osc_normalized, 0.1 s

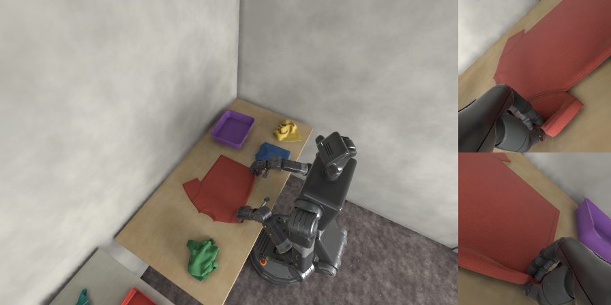R 366 -147 15, 1 0 -100, 100 0 1, 10, tips 16 35 125, 21 60 125, 4 59 125, -12 53 122, -28 56 109. L 289 156 16, 0 0 -100, -100 0 0, 1, tips 15 -37 125, 21 -52 126, 4 -54 125, -12 -54 122, -27 -55 109. Base. Camera 90 674 1383, 30 -52 -80, -86 -51 0

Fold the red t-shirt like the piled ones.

[0.000, 0.000, 0.000, 0.000, 0.000, 0.000, 0.96, 0.000, 0.009, 0.000, 0.000, -0.007, 0.000, 0.000, -0.011, -0.002, 0.000, -0.008, 0.000, 0.003, -0.013, 0.000, 0.000, 0.000, 0.000, 0.000, 0.000, 0.000, 1.00, 0.000, 0.014, 0.003, 0.000, -0.009, 0.005, 0.000, 0.011, 0.000, 0.000, 0.013, 0.000, 0.001, 0.008, 0.000, 0.000, 0.000, 0.000]
